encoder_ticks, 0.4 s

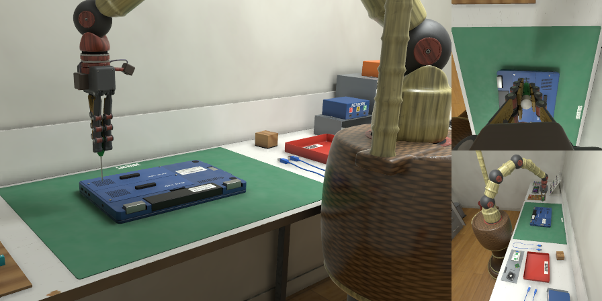R joints -47 35 24 67 0 54 -45, 515 515 163, 0 0 -100, 100 3 0, 13. Torso joints 266. Base. Camera -498 965 448, 74 -61 -27, -63 -78 2
1516,2447,2326,2807,2047,2659,1535,13,266,0,0,2048

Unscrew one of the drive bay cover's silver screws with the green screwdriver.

1530,2468,2315,2783,2049,2674,2091,0,266,0,0,2048
